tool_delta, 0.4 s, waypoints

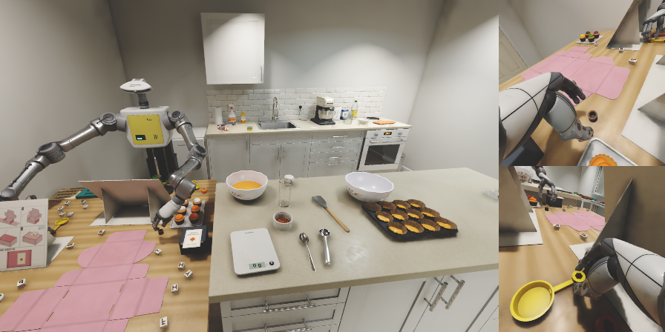R -1068 759 863, 35 91 22, 75 -14 -64, 22, tips 15 31 134, 26 70 136, 7 68 135, -11 43 72. L -454 706 860, -33 92 21, 52 0 85, 61, tips 12 -12 134, 25 -90 135, 7 -89 135, -11 -43 71. Base. Camera 779, 0 41 91, 100 1 0

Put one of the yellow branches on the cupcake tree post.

R506503484500500500482t501518494i498488496m500492497r500500495 L501500500502501500499t500500500i500500500m500500500r500500499 B499500500
